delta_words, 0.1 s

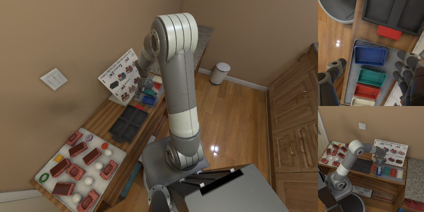R -93 688 554, 0 100 -1, -97 0 24, 123, tips 0 -74 176, 30 72 179, 0 72 179, -30 72 179. Base. Camera 789, 0 84 55, 100 0 0

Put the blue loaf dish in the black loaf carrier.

R right 3 down 26 away 2 cw 1t500500500i500500500m500500500r500500500 B500500500
